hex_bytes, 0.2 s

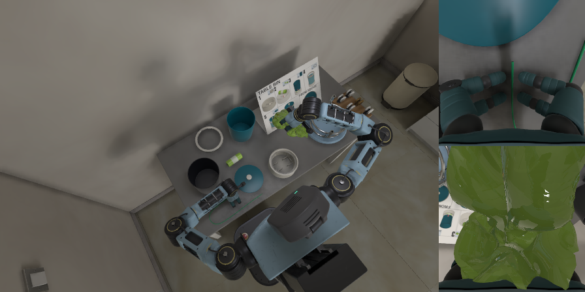R 223 976 526, -22 94 25, -75 0 -66, 0, tips 19 -3 132, 19 7 133, -19 3 133, -19 -7 132. L -51 1320 258, 0 100 -1, 52 0 -85, 15, tips 19 16 109, 19 -16 109, -19 -16 109, -19 16 109. Base. Camera 1313, -8 91 40, 100 9 0

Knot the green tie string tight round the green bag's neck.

800800800800800800FEB800800800800800800800800800800800800800800800800800800DD68007F28068008008008008158058007E9803800800800
